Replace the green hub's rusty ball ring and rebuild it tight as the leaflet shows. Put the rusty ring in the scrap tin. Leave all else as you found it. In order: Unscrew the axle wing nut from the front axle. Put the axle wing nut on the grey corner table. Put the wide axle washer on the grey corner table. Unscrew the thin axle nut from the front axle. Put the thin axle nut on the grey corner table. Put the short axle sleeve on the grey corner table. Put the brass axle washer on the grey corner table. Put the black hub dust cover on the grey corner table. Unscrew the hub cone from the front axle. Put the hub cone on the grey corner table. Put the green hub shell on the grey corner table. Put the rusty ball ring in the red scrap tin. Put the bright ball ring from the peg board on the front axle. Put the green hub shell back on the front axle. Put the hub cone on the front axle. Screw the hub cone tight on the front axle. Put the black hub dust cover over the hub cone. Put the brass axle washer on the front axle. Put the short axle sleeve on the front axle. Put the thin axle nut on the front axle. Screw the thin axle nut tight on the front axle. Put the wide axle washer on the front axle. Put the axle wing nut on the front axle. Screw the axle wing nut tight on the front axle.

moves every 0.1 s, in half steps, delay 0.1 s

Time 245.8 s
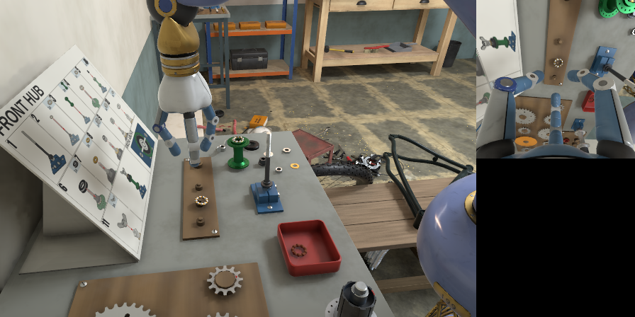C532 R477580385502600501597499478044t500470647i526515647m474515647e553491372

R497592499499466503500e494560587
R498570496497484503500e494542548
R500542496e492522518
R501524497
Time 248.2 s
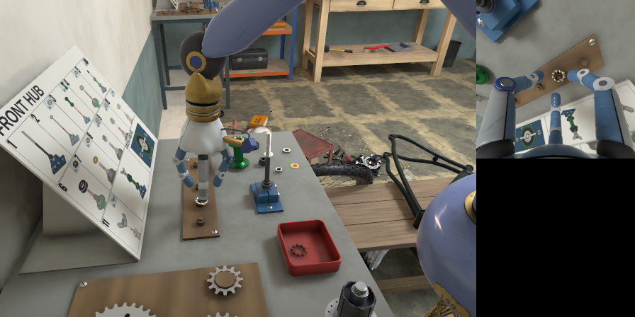C532 R482598385494600499413494451044t500470647i526515647m474515647e552491372

R506500500496562500500
R503498501498522501500
hold
hold
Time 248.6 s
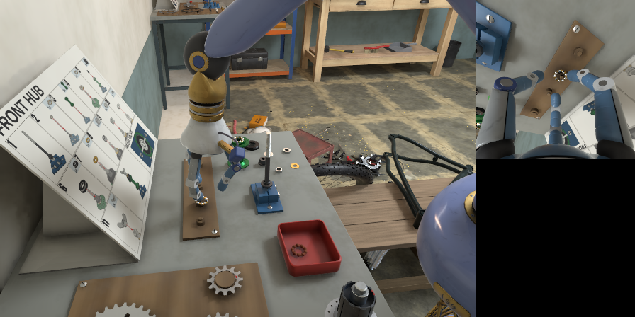C532 R483599385493600499401493486044t500470647i526515647m474515647e552490368

R502520495
R503538492500500500500
R503536492
R501524497
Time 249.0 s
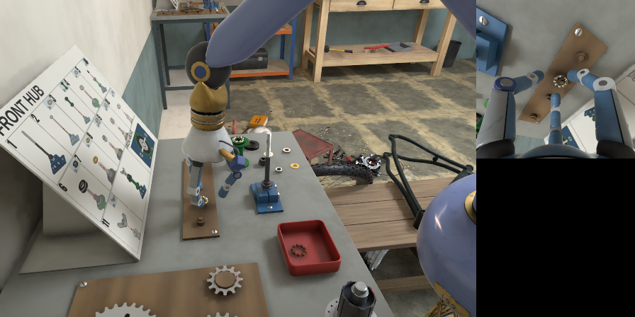C532 R483603384493600499401493486044t500470647i526515647m474515647e551492368

R502510499
hold
R500500500
Rt500504500i497498500m502498500
Rt500506500i495497500m504497500
